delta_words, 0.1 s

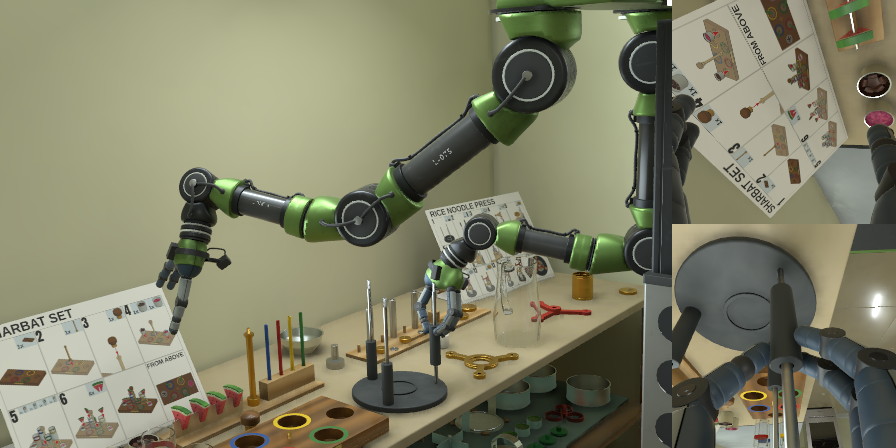R 186 602 1777, -25 91 -32, 78 -1 -63, 15, tips 0 -17 145, 12 16 147, -12 14 146. L -350 469 1609, -44 87 22, 25 35 -90, 126, tips 0 75 145, 12 -74 147, -12 -74 147. Base. Camera 744, -1 20 98, 100 5 0

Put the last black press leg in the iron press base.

R right 1 down 33 tipaway 0 close 15t500507498i500493498m500495498 L right 0 B500500500
